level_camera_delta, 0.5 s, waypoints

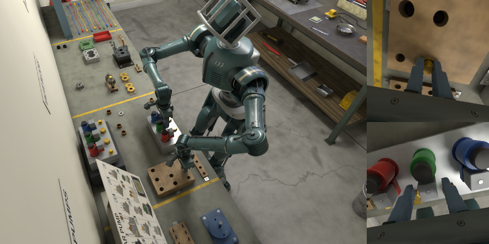R -90 1050 928, 0 100 0, -43 0 90, 45. L 12 1109 676, 2 100 1, -45 0 89, 14. Base. Camera 1160, 1 75 66, 100 -1 0

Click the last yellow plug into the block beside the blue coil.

R492466522500500500500 L494452517500500500486
